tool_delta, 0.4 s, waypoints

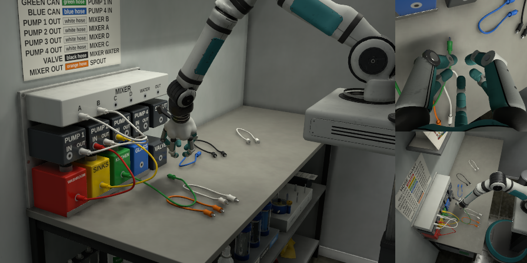R -44 513 1482, -2 88 48, 99 8 -11, 33, tips 0 -25 147, 23 -7 146, 14 20 147, -14 20 147, -23 -7 147. Base. Camera 641, 1 29 96, 100 -3 0

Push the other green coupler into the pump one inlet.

R494476575510483446501t500500501i500500500m500500500r500500500l500500500 B500500500
